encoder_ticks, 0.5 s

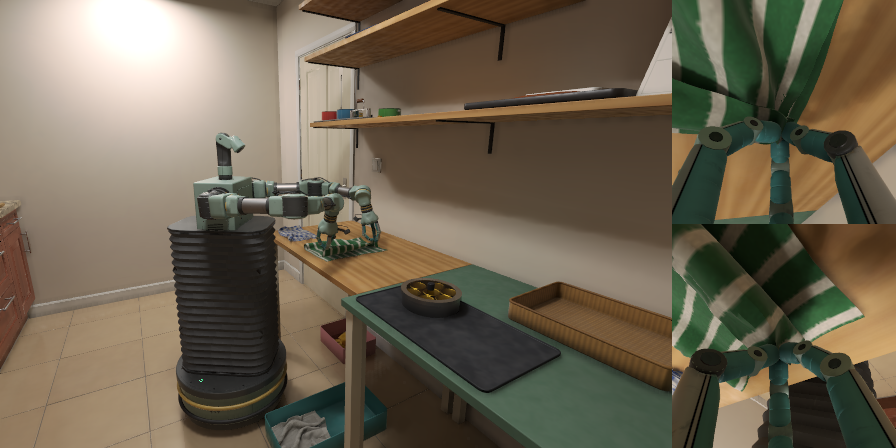R joints 94 19 -98 89 -94 86 -9, 478 9 53, -19 28 -94, -65 -75 -9, 3, tips 0 -13 142, 7 -1 145, -7 -2 145. L joints 92 16 -96 49 -118 86 89, 720 161 51, 27 -2 -96, 16 99 2, 3, tips 0 6 146, 10 -6 141, -6 -8 146. Torso joints 260. Base. Camera 632 -1552 546, -6 97 -24, 100 7 1
3120,2264,934,3065,975,3024,1949,3,0,-13,142,7,-1,145,-7,-2,145,3093,2233,956,2605,703,3031,3063,3,0,6,146,10,-6,141,-6,-8,146,260,0,0,2048

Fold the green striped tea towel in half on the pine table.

3102,2290,943,3032,1006,3033,1881,17,0,-1,135,-22,-13,123,20,-11,123,3085,2200,962,2560,701,3012,3060,15,0,-16,131,-6,3,131,21,12,122,260,0,0,2048
